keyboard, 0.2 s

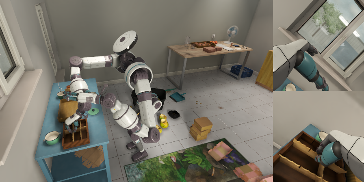R -531 1014 999, -7 100 -3, -93 -7 -36, 0, tips 22 49 153, 30 67 155, 6 67 154. L -420 603 960, -77 10 63, 64 24 73, 119, tips 21 14 152, 30 -130 154, 6 -130 154. Base. Camera 1078, 0 52 85, 100 -1 0

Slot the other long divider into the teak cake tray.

R> f11
